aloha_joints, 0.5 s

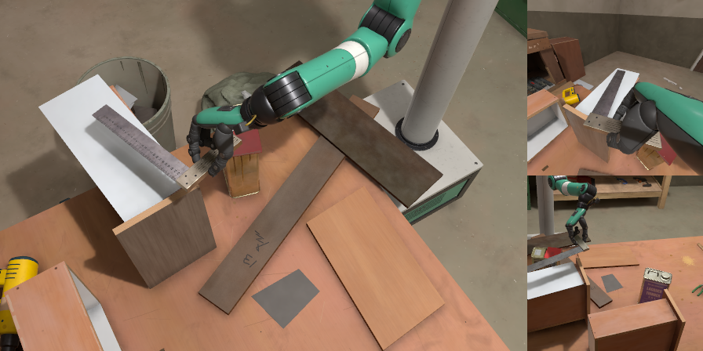R joints -20 16 97 -35 -88 95, 712 103 426, 42 19 -89, 31 -95 -6, 15, tips 22 34 153, 23 84 155, 9 55 79. Camera 886 679 1377, -24 -44 -86, -87 50 -1
[-0.343, 0.276, 1.689, -0.604, -1.532, 1.665, 0.13, 0.022, 0.034, 0.153, 0.023, 0.084, 0.155, 0.009, 0.055, 0.079]

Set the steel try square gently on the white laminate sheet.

[-0.198, 0.513, 1.289, -0.610, -1.396, 1.760, 0.00, 0.025, 0.060, 0.145, 0.027, 0.058, 0.146, 0.009, 0.055, 0.079]
